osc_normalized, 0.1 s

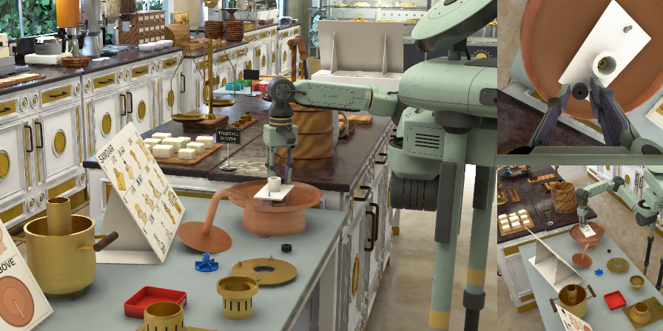R 654 -111 124, 0 0 -100, 63 78 0, 34. Base. Camera -338 1616 668, 52 -82 -25, -84 -54 0

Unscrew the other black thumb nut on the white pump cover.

[-0.006, 0.001, 0.000, -0.004, 0.002, -0.361, 0.43, 0.000, 0.000, 0.000]
